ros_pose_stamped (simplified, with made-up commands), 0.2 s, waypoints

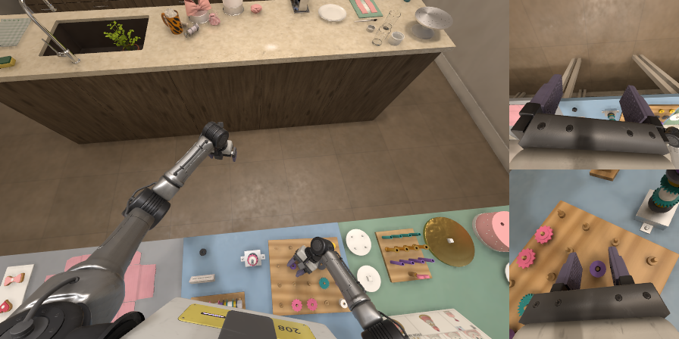R 118 -192 78, -61 51 -60, 64 77 0, 45. L 542 202 273, 0 0 -100, 0 -100 0, 94. Base. Camera 215 8 1003, 36 5 -93, 15 -99 0
right_pose: {position: {x: 0.1183, y: -0.1918, z: 0.0776}, orientation: {x: -0.304, y: -0.842, z: -0.152, w: 0.420}}
right_gripper: {position: 0.0450}
left_pose: {position: {x: 0.5425, y: 0.2017, z: 0.2725}, orientation: {x: 1.000, y: 0.000, z: 0.000, w: 0.000}}
left_gripper: {position: 0.0940}
base: {forward: 0.0000, left: 0.0000, turn_left: 0.000}

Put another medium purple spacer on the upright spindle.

right_pose: {position: {x: 0.1183, y: -0.1914, z: 0.0499}, orientation: {x: -0.304, y: -0.842, z: -0.151, w: 0.420}}
left_pose: {position: {x: 0.5422, y: 0.2019, z: 0.2726}, orientation: {x: 1.000, y: 0.000, z: 0.000, w: 0.000}}
base: {forward: 0.0000, left: 0.0002, turn_left: 0.000}
